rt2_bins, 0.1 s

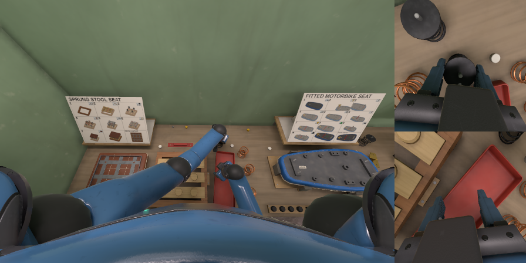R 356 -131 89, 35 13 -93, 69 -70 17, 62. L 565 -152 67, 29 -18 -94, -51 -86 0, 54. Base. Head 0 58. Camera 99 0 914, 53 0 -85, 0 -100 0

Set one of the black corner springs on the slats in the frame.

0 128 128 128 128 128 128 86 124 130 137 128 130 130 134 128 128 128 128 128
